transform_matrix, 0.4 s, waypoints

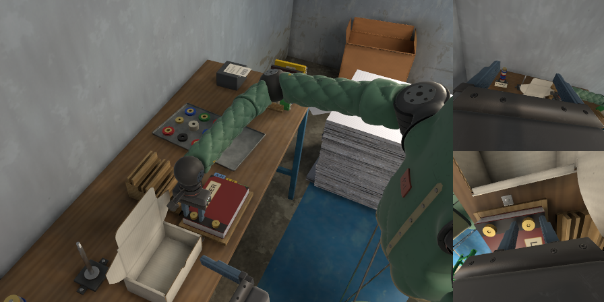R 707 -170 61, 0 0 -100, 94 -33 0, 44. L 630 323 506, 88 -48 -7, -47 -88 12, 110. Base. Camera 543 626 1116, 5 -72 -69, -100 -6 -1
right matrix: 0.329 0.944 -0.005 0.707 0.944 -0.329 -0.002 -0.170 -0.003 -0.004 -1.000 0.061; gripper: 0.044
left matrix: 0.122 -0.466 0.876 0.630 0.073 -0.876 -0.477 0.323 0.990 0.122 -0.073 0.506; gripper: 0.110
base: 0.000 0.000 0.000

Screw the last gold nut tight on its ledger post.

right matrix: 0.328 0.942 0.073 0.694 0.945 -0.328 -0.009 -0.183 0.016 0.072 -0.997 0.119
left matrix: 0.122 -0.466 0.876 0.630 0.072 -0.876 -0.477 0.323 0.990 0.122 -0.073 0.506
base: 0.000 0.000 -0.001
